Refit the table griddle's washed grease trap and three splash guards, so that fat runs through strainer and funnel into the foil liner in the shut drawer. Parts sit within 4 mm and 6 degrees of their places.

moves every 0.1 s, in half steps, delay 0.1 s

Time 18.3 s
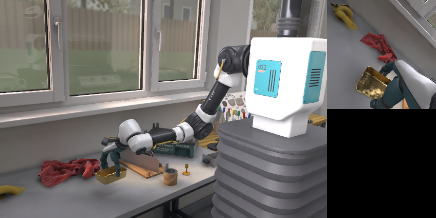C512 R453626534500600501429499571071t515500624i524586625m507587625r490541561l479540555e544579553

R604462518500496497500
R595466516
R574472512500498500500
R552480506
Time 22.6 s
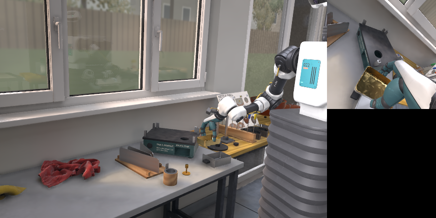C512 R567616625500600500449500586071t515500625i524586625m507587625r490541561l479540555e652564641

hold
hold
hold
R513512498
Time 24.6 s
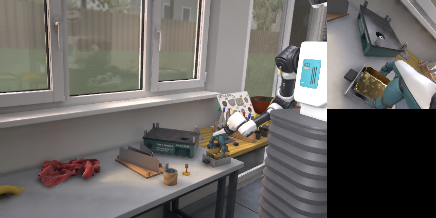C512 R582637629501600500446500584071t515500625i524586625m507587625r490541561l479540555e669567633

R500504497
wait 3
Rt500503500i500498500
Rt500501500i500499500m500499500
Rt500499500i500501500m500501500
Rt500497500i500504500m500504500
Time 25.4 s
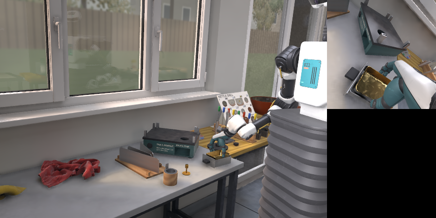C512 R582640629500600500446500584072t514500624i524586625m507587625r490541561l479540555e669569631

Rt500495500i500506500m500506500
Rt500489499i500518499m500519500r500500502l500500502
Rt501491499i500516499m500516500r500499503
Rr500500504l500500503
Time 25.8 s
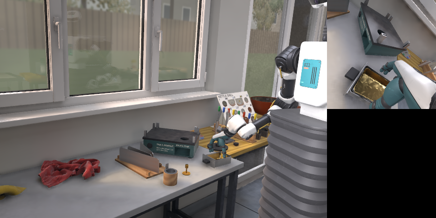C512 R582640629500600500446500584096t514490623i524603625m507603626r490540562l479540556e669569631

Ri500503499r500500502
Rr500500502
Rl500499501
hold
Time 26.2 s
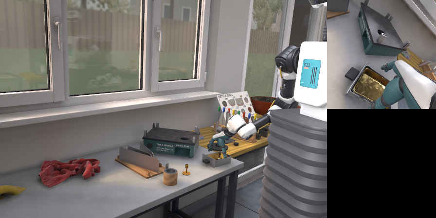C512 R582640629500600500446500584096t515488623i524603625m507606625r490540565l479540558e669569631

Rr500500501
Rl500500501
R498496496
R491490492500492500500
R483480483500484500500
R474472475500474500500
R468470467497466500500
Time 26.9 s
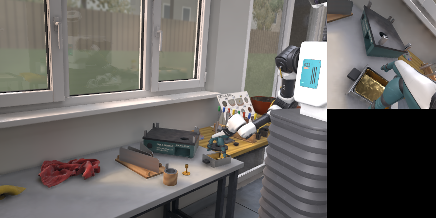C512 R580638628500600500442500581096t515488623i524603625m507606625r490540566l478539560e669568632

R464472463497462500500
R464476463497460500500
R465480464496460499500
R467484466496458499500
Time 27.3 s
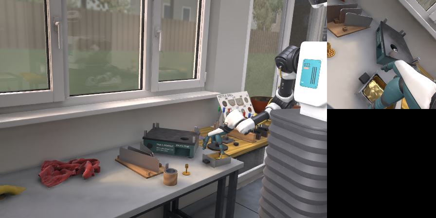C512 R573633621501600499423501564096t515488623i524603625m507606625r490540566l478539560e666567635

R468488467496460499500
R469490468496460499500
R472492471496460499500
R475496474496460499500
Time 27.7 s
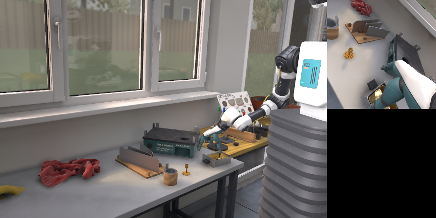C512 R567631614502600496408504538096t515488623i524603625m507606625r490540566l478539560e661565639

R477498475496460499500
R478496477496460499500
R480496478496460499500
R481498479496460499500
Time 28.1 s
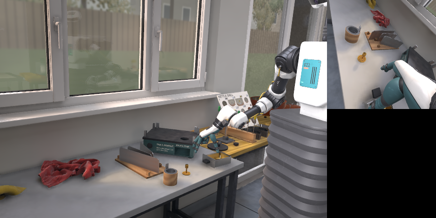C512 R562630610505600494401505510096t515488623i524603625m507606625r490540566l478539560e656562643

R484498482497460497500
R487498485497460497500
R488498486497460497500
R490498488496460499500
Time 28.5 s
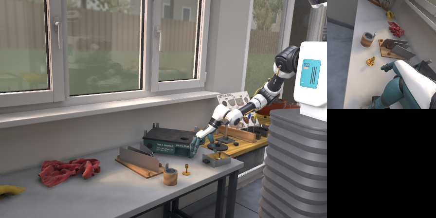C512 R559630606508599494402507481096t515488623i524603625m507606625r490540566l478539560e649558647

R491496489496460499500
R494496492497460497500
R496496493497460497500
R496496493497460497500
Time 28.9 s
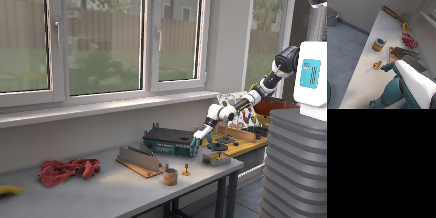C512 R558630604511599494412507454096t515488623i524603625m507606625r490540566l478539560e642554650

R498496496497460497500
R500496497497460497500
R503496500496460496500
R504494501496460496500
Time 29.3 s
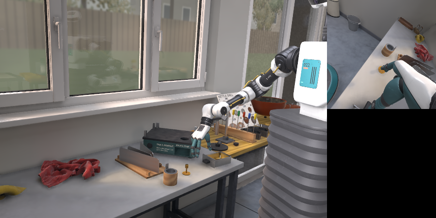C512 R557630604514599496429508430096t515488623i524603625m507606625r490540566l478539560e635551652

R506494503497460497500
R507494504497460497500
R509494508497458497500
R509494508497460497500
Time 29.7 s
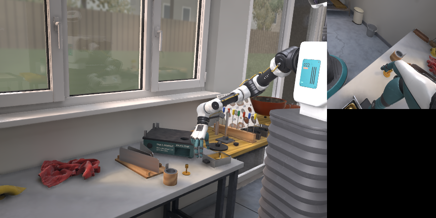C512 R559630605518598498455507411096t515488623i524603625m507606625r490540566l478539560e629551651

R512494508497460497500
R513494510497460497500
R515496514497460497500
R516496515498460496500
